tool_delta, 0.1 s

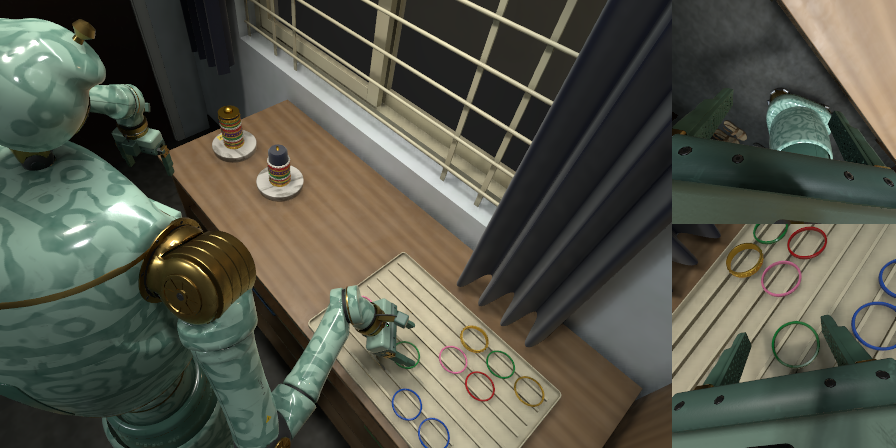R 211 911 382, 73 68 -8, -11 0 -99, 81. L -471 814 833, 0 100 1, 97 0 -26, 110. Base. Camera 980, 4 78 62, 100 -5 0

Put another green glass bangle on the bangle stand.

R502505504498500501500 L500500500
